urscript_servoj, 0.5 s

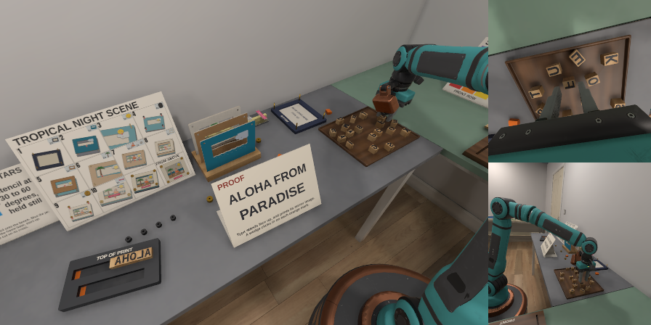R joints 42 9 101 0 71 -127, 557 -447 58, 0 1 -100, -100 9 0, 33. Base. Camera 253 432 632, 57 -37 -73, -59 -80 -6
servoj([0.7337, 0.1490, 1.7546, 0.0047, 1.2426, -2.2132])
rq_move(178)
set_base([0.000, 0.000, 0.0000])

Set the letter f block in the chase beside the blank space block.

servoj([0.7324, 0.1543, 1.7667, 0.0001, 1.2219, -2.2148])
set_base([0.000, 0.000, -0.0005])
